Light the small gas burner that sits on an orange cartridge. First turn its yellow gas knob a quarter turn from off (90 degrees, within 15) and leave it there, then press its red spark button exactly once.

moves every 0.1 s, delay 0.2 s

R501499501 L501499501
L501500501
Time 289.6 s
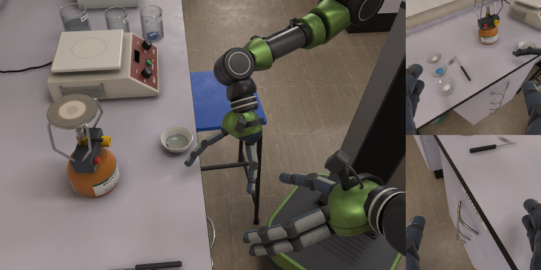C548 R507669373458565436409476535126t500425646i512574647m488574647e588610457 L522621322420553530546521586126t500575645i512426647m488426647e624596346

L501502501
R501499500e500505500 L501504501e499504499
Re500509500 L501507501e499508499
R501499500e501513501 L501511500e499512499
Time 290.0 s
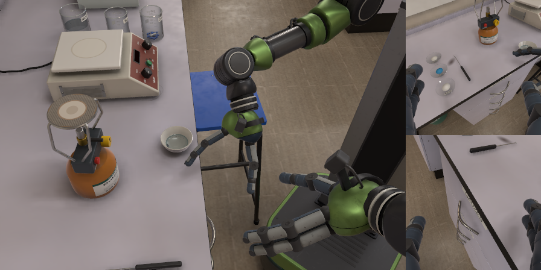C548 R507669373458565436409476535126t500425646i512574647m488574647e588610457 L522621322420553530546521586126t500575645i512426647m488426647e624596346

Re502515501 L501513500e499515499
Re502518501 L501516500e499517499
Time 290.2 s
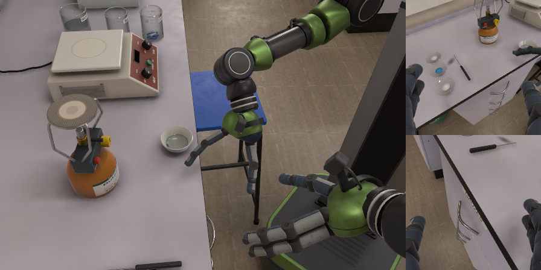C548 R507669373458565436409476535126t500425646i512574647m488574647e588611457 L522623322420553530546521586126t500575645i512426647m488426647e624597346

Re502520501 L501519501e499520499
Re502523501 L501522501e499523499
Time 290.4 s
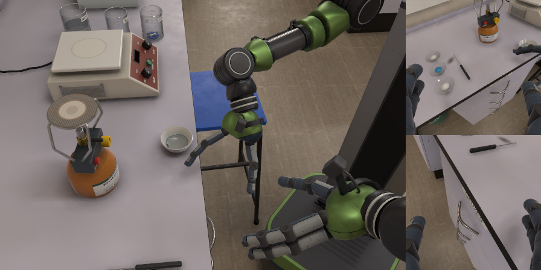C548 R507669373458565436409476535126t500425646i512574647m488574647e589613457 L522625322420553530546521586126t500575645i512426647m488426647e624599346

Re501525501 L501524501e499525499
Re501527501 L501526501e500527499
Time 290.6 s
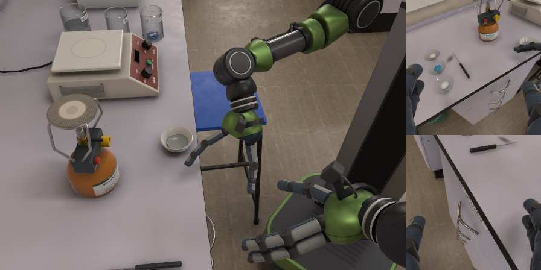C548 R507669373458565437409476535126t500425646i512574647m488574647e589616457 L522627322420553530546521586126t500575645i512426647m488426647e624602346

Re500528500 L501528501e500528499
Re500529500 L501529500e500528499
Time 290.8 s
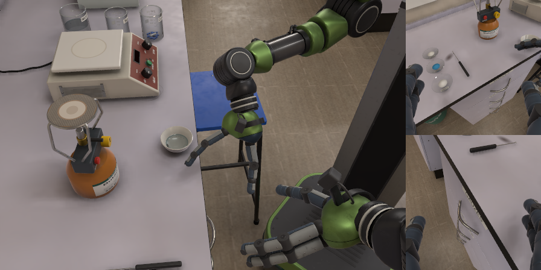C548 R507669373458565437409476535126t500425646i512574647m488574647e589620457 L522631322420553530546521586126t500575645i512426647m488426647e624605346

Re499529500 L501530500e500529499
Re499530499 L501530500e500529499
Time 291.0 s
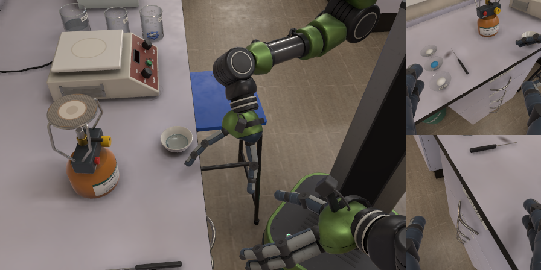C548 R507669373458565437409476535126t500425646i512574647m488574647e590624457 L522635322420553530546521586126t500575645i512426647m488426647e624610346

Re498530499 L501531501e500529499
Re497530498 L501531501e500529500
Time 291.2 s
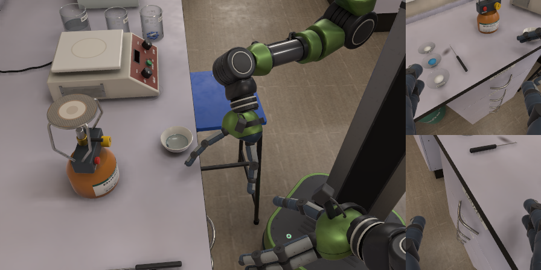C548 R507669373458565437409476535126t500425646i512574647m488574647e590628458 L522640322420553530546521586126t500575645i512426647m488426647e624614346

Re496530498 L501530501e500529500
Re496530497 L501529501e500529499
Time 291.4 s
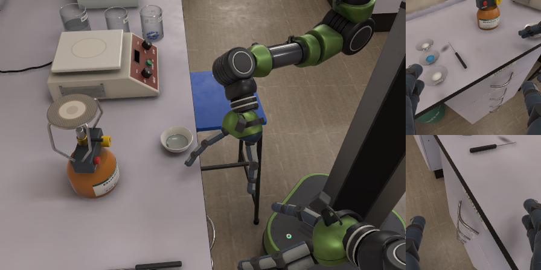C548 R507669373458565437409476535126t500425646i512574647m488574647e590633457 L522645322420553530546521586126t500575645i512426647m488426647e624619346

Re495530497 L501528500e500529499
Re494530497 L501526500e499529499
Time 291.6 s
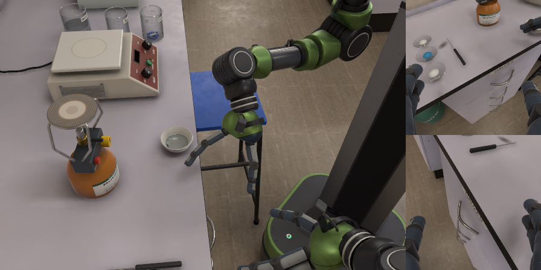C548 R507669373458565437409476535126t500425646i512574647m488574647e589637457 L522650322420553530546521586126t500575645i512426647m488426647e624623346

Re494530496 L501524500e499528499
Re494527496 L501522501e499525499
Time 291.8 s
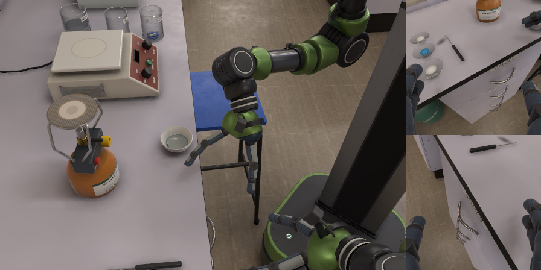C548 R507669373458565436409476535126t500425646i512574647m488574647e589642457 L522654322420553530546521586126t500575645i512426647m488426647e624628346

Re494523497 L501519501e500522499
Re495519497 L501517501e500518500
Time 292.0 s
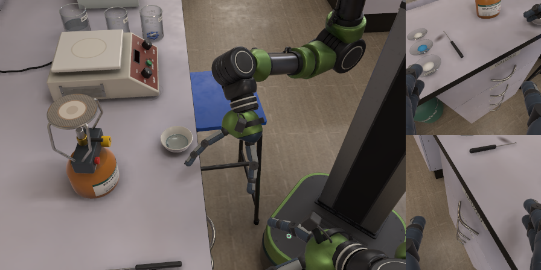C548 R507669373458565437409476535126t500425646i512574647m488574647e588647457 L522658322420553530546521586126t500575645i512426647m488426647e624632346

Re495515497 L501514501e500514499
L501511501e500511499
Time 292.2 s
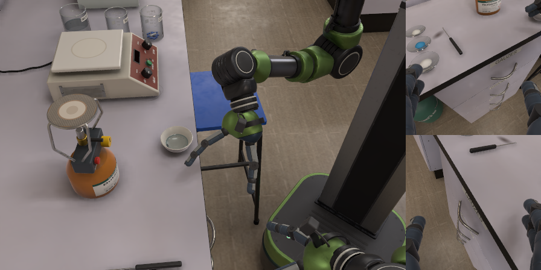C548 R507669373458565437409476535126t500425646i512574647m488574647e587650456 L522662322420553530546521586126t500575645i512426647m488426647e624636346

R501500501 L501508500e500507499
hold
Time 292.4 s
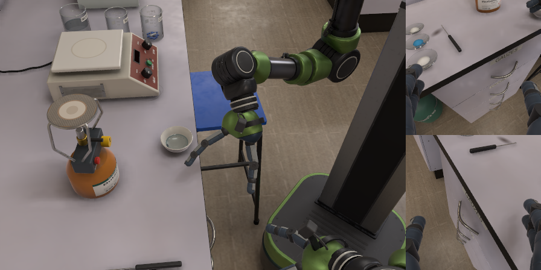C548 R507669373458565436409476535126t500425646i512574647m488574647e587653456 L522664322420553530546521586126t500575645i512426647m488426647e624639346

hold
hold
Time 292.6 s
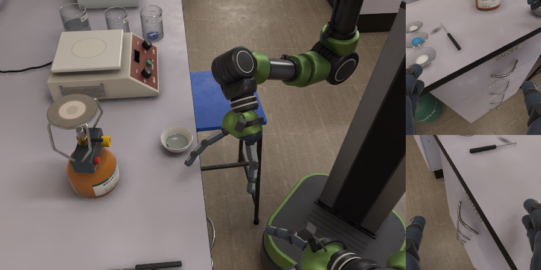C548 R507669373458565436409476535126t500425646i512574647m488574647e586655455 L522666322420553530546521586126t500575645i512426647m488426647e624640346

hold
R497496501498503501500t500507500i500493500m500493500
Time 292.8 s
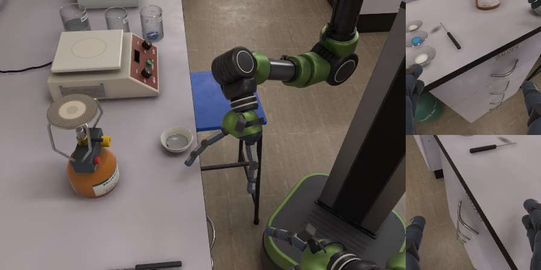C548 R507669373458565436409476535126t500425646i512574647m488574647e586655455 L522666322420553530546521586126t500575645i512426647m488426647e624640346

R493492501496507501500t500512500i500488500m500488500 L501499501
R487487501494512501500t500511500i500489500m500489500
R483483502492516502500t500511499i500490499m500490499
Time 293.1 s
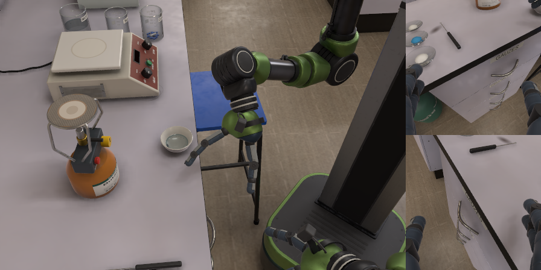C548 R507669373458565436409476535126t500427646i512572647m488572647e586655455 L522666322420553530546521586126t500575645i512426647m488426647e624640346

R479481502490519502500t500511500i500489500m500489500
R476482503489521503500t500511500i500489500m500489500
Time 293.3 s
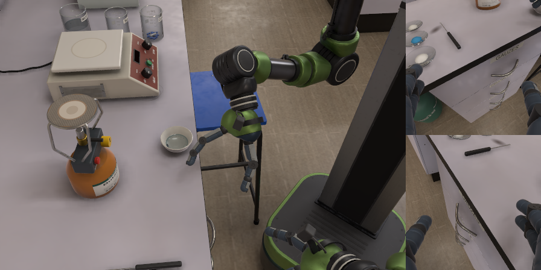C548 R505667373455563437412477540110t500436646i512563647m488563647e587655456 L522666322420553530546521586126t500575645i512426647m488426647e624640346

R474485503488522503500t500512500i500488500m500488500
R472488504489523504500t500511500i500489500m500489500
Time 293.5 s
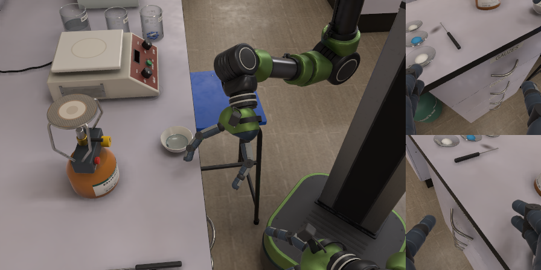C548 R502664373448560439416478549098t500442646i512557647m488557647e588655456 L522666322420553530546521586126t500575645i512426647m488426647e624640346

R471490504489523504500t500511500i500489500m500489500
R471492505489523504500t500512500i500488500m500488500
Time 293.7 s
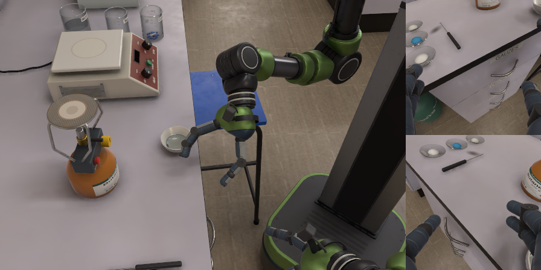C548 R498662374440555442423480560085t500448646i512550647m488550647e589655457 L522666322420553530546521586126t500575645i512426647m488426647e624640346

R471494506489523505500t500512500i500488500m500488500
R470496506489523505500t500512500i500488500m500488500
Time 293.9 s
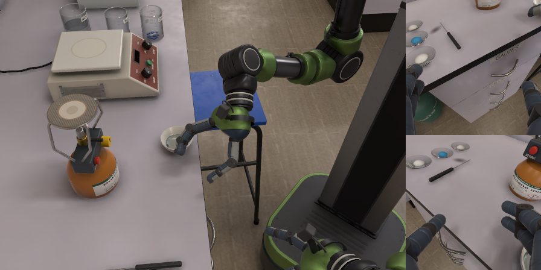C548 R493660375433551447431482570071t500455646i512544647m488544647e590655458 L522666322420553530546521586126t500575645i512426647m488426647e624640346

R470496506488522506500t500512500i500488500m500488500
R470496506487522507500t500504499i500497499m500497499
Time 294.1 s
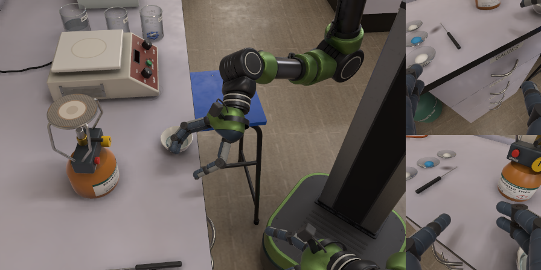C548 R488659375425547452440485579057t500463646i512537647m488537647e591654458 L522666322420553530546521586126t500575645i512426647m488426647e624640346

R471496507487521508500t500512497i500490498m500490498
R471495508487520509500t500502500i500498500m500498500
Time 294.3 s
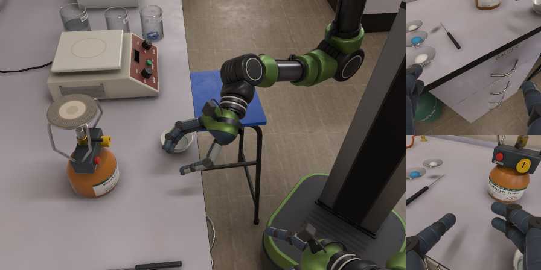C548 R483658376419542459451489586043t500469646i512530647m488530647e591654459 L522666322420553530546521586126t500575645i512426647m488426647e624640346

R472495508487519511500t500510498i500492499m500492499
R472494509488519512500t500498501i500500501m500500501
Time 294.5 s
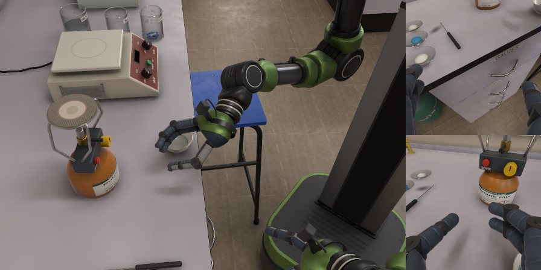C548 R478658378413536466461493592037t500473645i512527646m488527646e591654459 L522666322420553530546521586126t500575645i512426647m488426647e624640346

R474494509489518513500
R477494508490515512500
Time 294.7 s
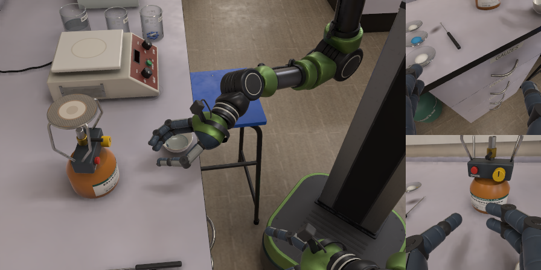C548 R474657379408530473471498596030t500477645i512524646m488524646e590655459 L522666322420553530546521586126t500575645i512426647m488426647e624640346

R482495506492512511500
R487496505494509508500
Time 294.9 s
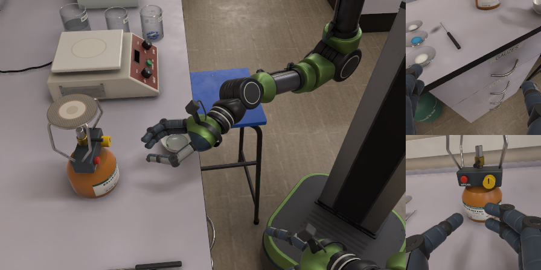C548 R469656380404522481481502598029t500477645i512523646m488523646e589655458 L522666322420553530546521586126t500575645i512426647m488426647e624640346

R493497503496506505500
R497498502
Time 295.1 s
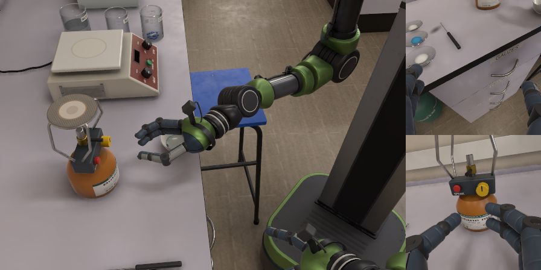C548 R466655382402516487488506599032t500475645i512524647m488524647e587655458 L522666322420553530546521586126t500575645i512426647m488426647e624640346

hold
hold
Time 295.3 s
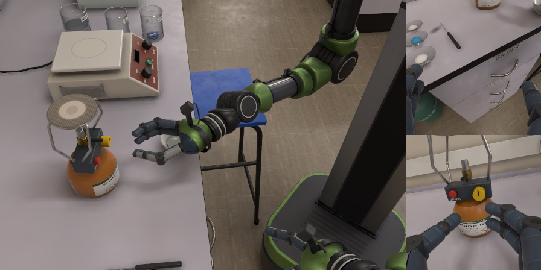C548 R464655382401512491492508599032t500475645i512524647m488524647e587655457 L522666322420553530546521586126t500575645i512426647m488426647e624640346

hold
hold
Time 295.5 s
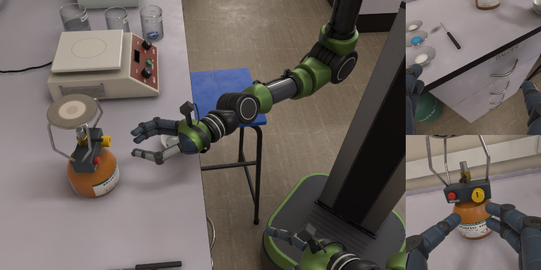C548 R464654382401511492493509599032t500475645i512524647m488524647e586655457 L522666322420553530546521586126t500575645i512426647m488426647e624641346

hold
hold
R501499501
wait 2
R493498501
R485497501
R476496501500499500500
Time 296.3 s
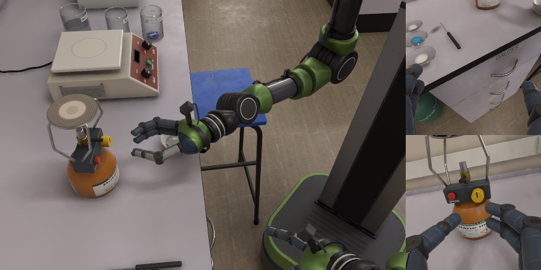C548 R463654383401511492493509599032t500475645i512524647m488524647e586655457 L522666322420553530546521586126t500575645i512426647m488426647e624640346

R472497502
R471498502
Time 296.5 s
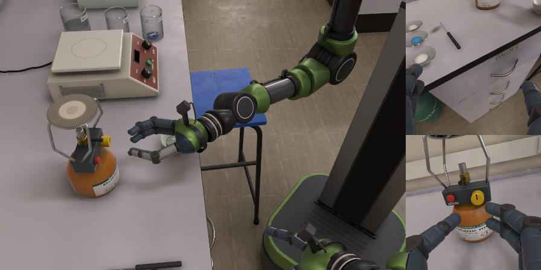C548 R461654383401511492493509599032t500475645i512524647m488524647e585655456 L522666322420553530546521586126t500575645i512426647m488426647e624640346

R474499502500499500500
R479499502
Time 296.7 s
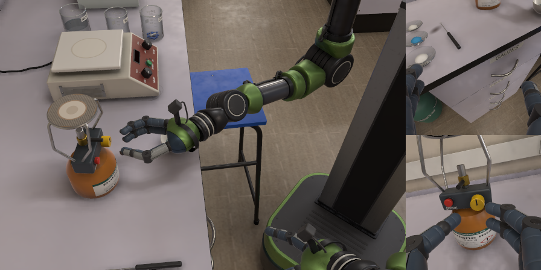C548 R456654383401511491492509599032t500475645i512524647m488524647e583655454 L522666322420553530546521586126t500575645i512426647m488426647e624640346

R484499502t500503500i500496500m500496500
R489498501t500511500i500489500m500489500
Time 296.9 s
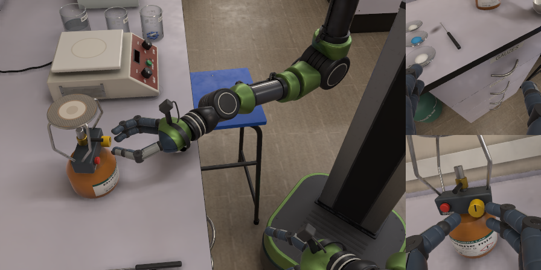C548 R452654383401511491492509599032t500475645i512524647m488524647e580655452 L522666322420553530546521586126t500575645i512426647m488426647e624640346

R493499501t500503499i500497499m500497499
Rt500501500i500497500m500497500
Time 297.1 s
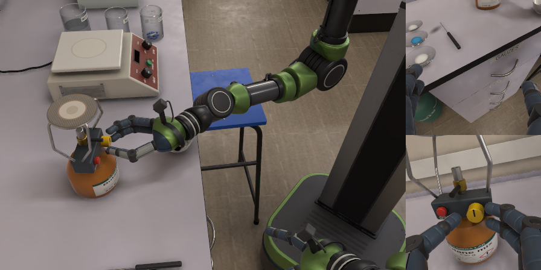C548 R450654383401511490491509599029t500476645i512522647m488522647e578655451 L522666322420553530546521586126t500575645i512426647m488426647e624641346

Rt500501500i500499500m500499500
Rt500506499i500495499m500495499
